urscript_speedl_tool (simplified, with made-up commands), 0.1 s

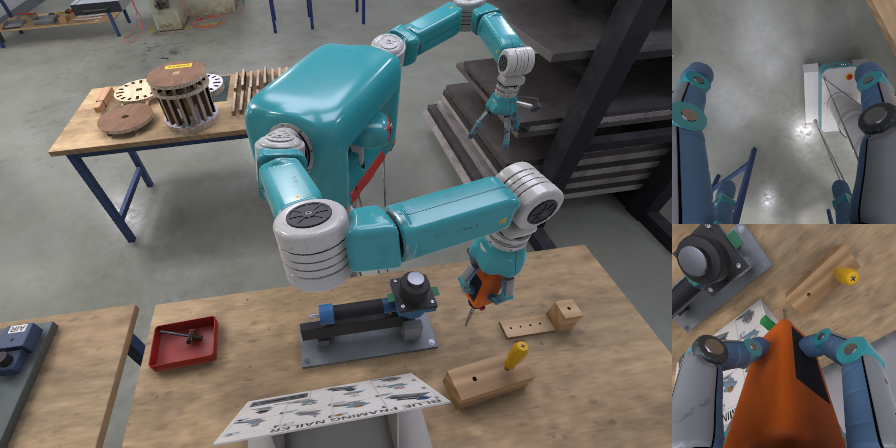R 236 556 362, -1 100 0, 30 0 -95, 35, tips 0 -23 122, 24 0 122, 0 25 122, -24 0 122. L 452 639 962, 0 100 1, 20 1 -98, 126, tips 0 73 123, 73 0 123, 0 -73 123, -73 0 123. Base. Camera 962, -4 73 68, 100 5 0

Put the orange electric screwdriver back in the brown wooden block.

right: speedl(in_tool([0.064, 0.106, 0.186, -0.09, 0.05, 0.13]), a=5)
right: rq_move(215)
right: set_thumb([0.000, 0.000, 0.000])
right: set_index([0.000, 0.000, 0.000])
right: set_middle([0.000, 0.000, 0.000])
right: set_ring([0.000, 0.000, 0.000])
left: speedl(in_tool([0.000, 0.000, 0.000, 0.00, 0.00, 0.00]), a=5)
left: rq_move(0)
left: set_thumb([0.000, 0.000, 0.000])
left: set_index([0.000, 0.000, 0.000])
left: set_middle([0.000, 0.000, 0.000])
left: set_ring([0.000, 0.000, 0.000])
set_base([0.000, 0.000, 0.00])
